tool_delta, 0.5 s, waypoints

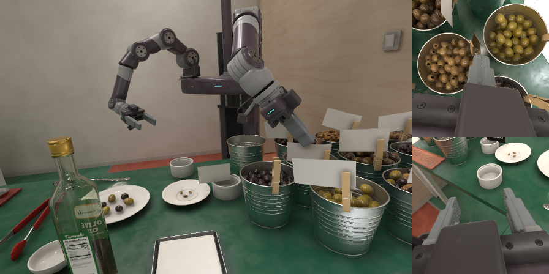R -273 209 945, 73 34 -59, -63 1 -78, 68. L 223 174 504, 60 78 -19, -50 17 -85, 0. Camera 376, -2 29 96, 100 7 0

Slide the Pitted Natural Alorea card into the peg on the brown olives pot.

R500500500 L500500500500500500500
